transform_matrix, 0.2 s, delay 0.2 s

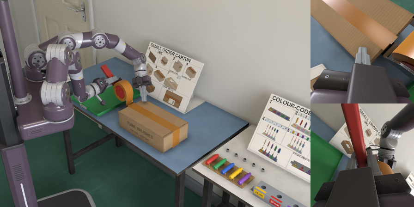R 447 179 943, 95 32 -1, 19 -53 83, 26. L 558 27 877, -16 -63 -76, -77 56 -31, 0. Base. Camera -179 -1632 2014, 37 76 -54, 90 -43 0
right matrix: -0.262 0.187 0.947 0.447 0.784 -0.532 0.322 0.179 0.564 0.826 -0.007 0.943; gripper: 0.026
left matrix: -0.622 -0.767 -0.160 0.558 -0.535 0.564 -0.629 0.027 0.573 -0.306 -0.761 0.877; gripper: 0.000
base: 0.000 0.000 0.000

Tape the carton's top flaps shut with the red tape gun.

right matrix: -0.244 0.199 0.949 0.452 0.745 -0.588 0.315 0.167 0.621 0.784 -0.005 0.958; gripper: 0.000
left matrix: -0.618 -0.770 -0.160 0.557 -0.544 0.566 -0.620 0.028 0.568 -0.296 -0.768 0.868
base: 0.000 0.000 0.001
